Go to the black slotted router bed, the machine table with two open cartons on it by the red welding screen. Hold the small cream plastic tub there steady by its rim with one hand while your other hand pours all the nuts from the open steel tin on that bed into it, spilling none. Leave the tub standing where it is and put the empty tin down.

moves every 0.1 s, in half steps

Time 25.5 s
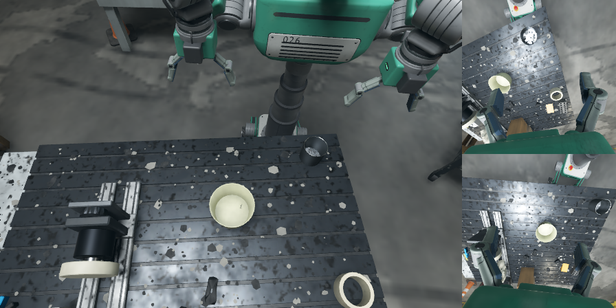C562 R486608355500600500599500489116e445568428 L584612341500600500599500489116e648554397

R503496503 L503498503
B499497500
B497489500
B494477500
B491465500
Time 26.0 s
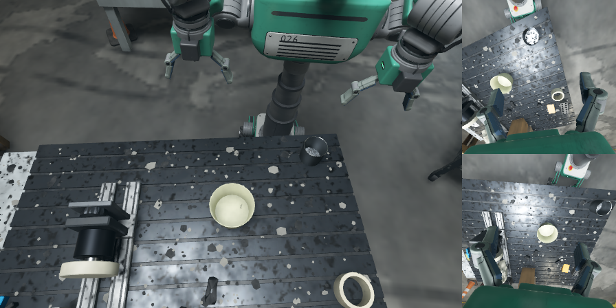C562 R483607357499600500599501489116e441568430 L581613342499600500599501489116e643554399

B488455500
B486447500
B484441500
B483437500
B482436500
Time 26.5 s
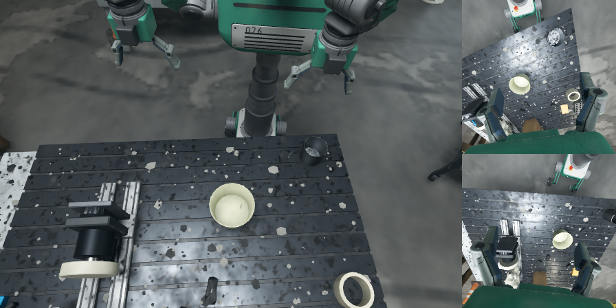C562 R450608369500600500599500489116e412568441 L548612354500600500599500489116e615554409

R506496501 L506496501 B483436500
B483438500
B484442500
B486448500
B489456500
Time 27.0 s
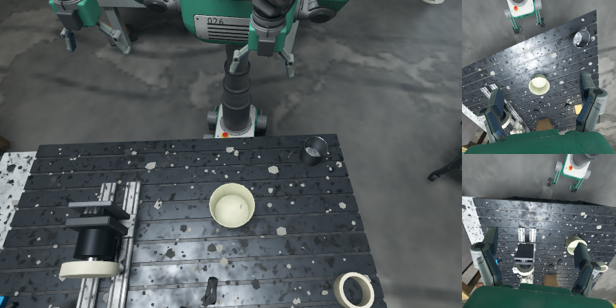C562 R420608380501600500599499489116e383568452 L518612366501600500599499489116e585554421

B491465500
B493476500
B496488500
hold
hold
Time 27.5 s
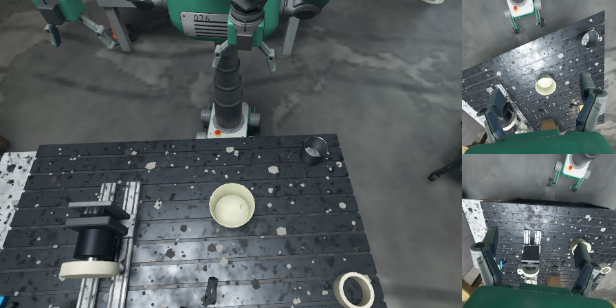C562 R412608384501600500599499489116e374567456 L510612369501600500599499489116e577554426

hold
hold
hold
hold
hold
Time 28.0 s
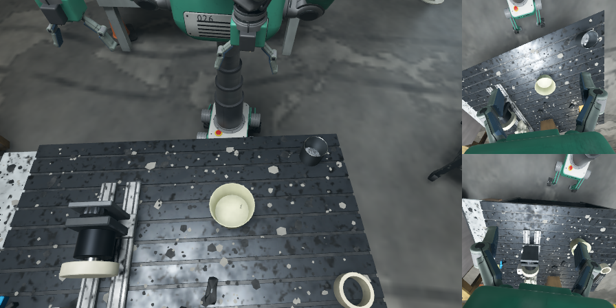C562 R413608383500600500599500489116e372568456 L511612369500600500599500489116e575554426

hold
hold
hold
R511502497498500500460 L514502502498504501500 B500500500
R519508490496500501460 L522510502497508503500
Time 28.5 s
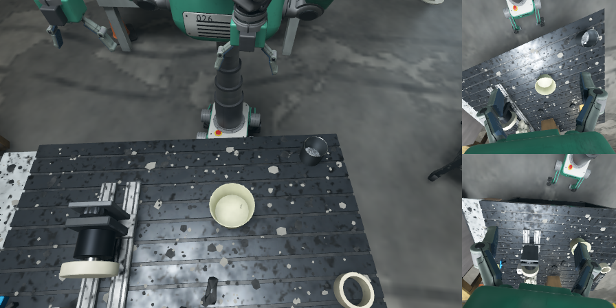C562 R414608383501600499599499489116e372568456 L512613369500600499599500487116e576554426

R530518481492500500460 L541522500494512507500
R542526472490500499500 L560532499491518510500
R559536463486500498500 L582542496488524514500
R571542458484500500460e524502463 L592548495486528515500e613526504
R573548455482500499460 L596550496486528515500e620538506
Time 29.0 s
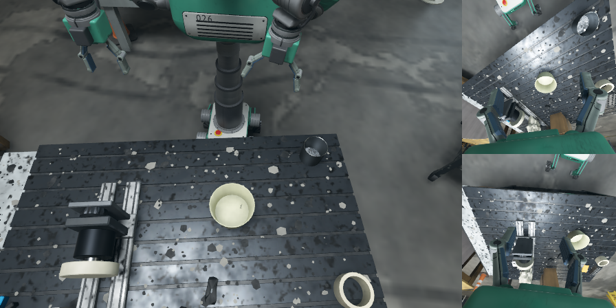C562 R427618373501599488599498489076e377567450 L530624368488599491594508468116e597557428

R573550457482500499466 L594550497486528515500
R571552456482500499500 L591552499486528515500
R571552458482500499500 L591552499486528513500
R571552458482500497500e541504455 L591552499486526513500
R570554460480500497500e542506455 L592552497488526514500e607586519
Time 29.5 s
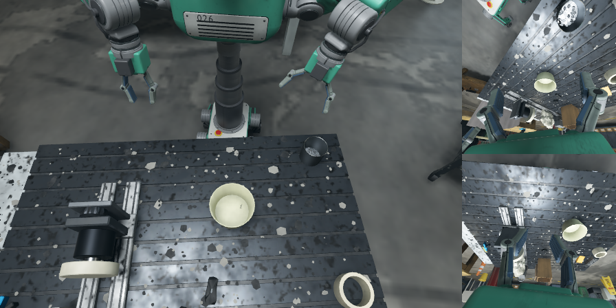C562 R446633362501596473599496490042e388567440 L554638367472594483581514443116e627572434

R568556460480500499500e549508455 L589554498488528514500e602600522
R566556459480500499500 L587558498486528513500
R566558459482500499500 L585558497484528514500
R564558461482500497500 L581560498486530515500
R561560462480500497500 L577560499486530515500
